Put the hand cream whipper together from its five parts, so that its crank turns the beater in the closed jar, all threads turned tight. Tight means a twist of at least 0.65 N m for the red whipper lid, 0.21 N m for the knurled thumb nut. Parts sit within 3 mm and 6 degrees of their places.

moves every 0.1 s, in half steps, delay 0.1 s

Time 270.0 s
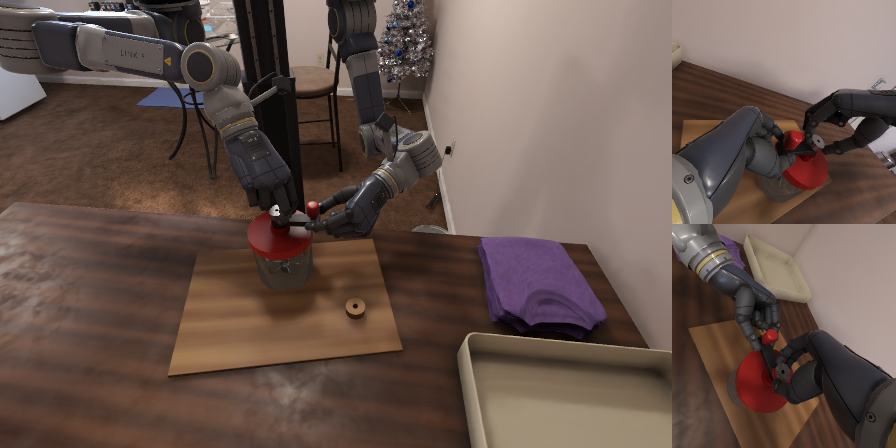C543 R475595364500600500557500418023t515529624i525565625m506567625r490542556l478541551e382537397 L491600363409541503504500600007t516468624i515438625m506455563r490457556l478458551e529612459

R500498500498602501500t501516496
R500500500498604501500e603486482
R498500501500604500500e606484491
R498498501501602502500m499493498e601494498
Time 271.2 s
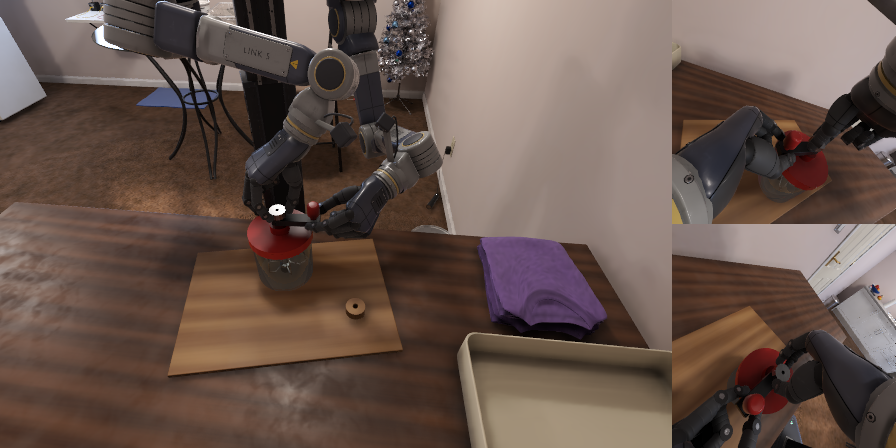C543 R476595364500600500407500462022t515528624i524564625m506566625r490543556l478541551e428528395 L491600363409541503504500600007t516468624i515438625m506455563r490457556l478458551e529612459

R497500503t501511497i499496499m500495498
R497500503500494500500t500502500i500499500m500499500
R497498503500484500500t500499500i500501500m500501500
R497498503500464500500t500498500i500503500m500503500
R497500503500442500500t500498500i500504500m500504500
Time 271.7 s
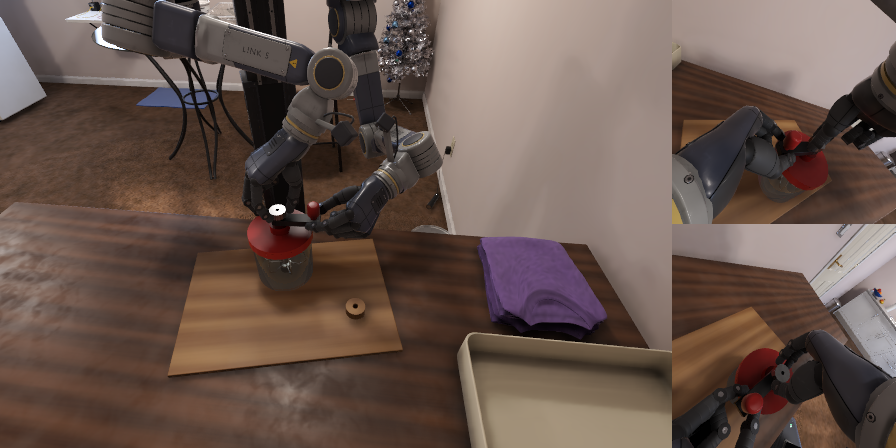C543 R475595364500600500410500457025t515526625i524565625m506567625r490543556l478541551e427528395 L491600363409541503504500600007t516468624i515438625m506455563r490457556l478458551e529612459

R498500501500418500500t500495500i500506500m500506500r500499501l500499501e442472500
R498500501500404500500i500505500m500504500r500499502l501497503
R498500504500400500500r500498506l501498505e407496499
R498498504502398499500t500499500r500499504
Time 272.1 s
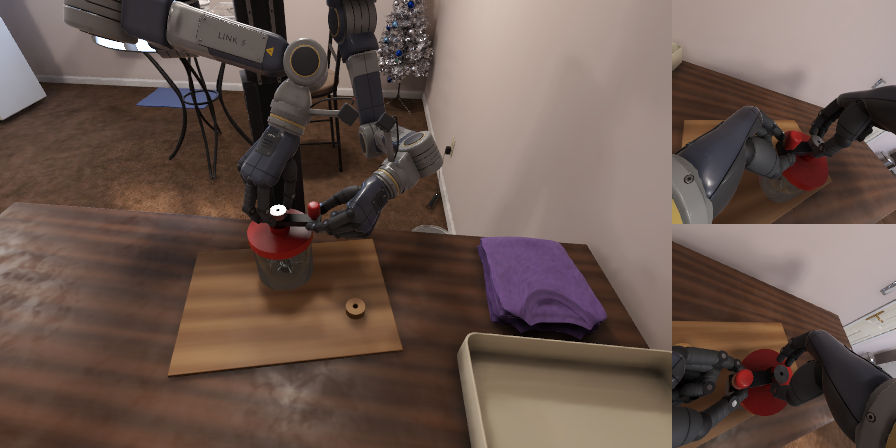C543 R475595364499600500457500410037t515521625i524571625m506573625r490542558l479539553e409523395 L491600363409541503504500600007t516468624i515438625m506455563r490457556l478458551e529612459

R500498503502398499500i499501500
R500498503500400497500r500498503l500500502
R500498503500404497500r500498503e406548510
R500498503499408498500r500499503l500500502
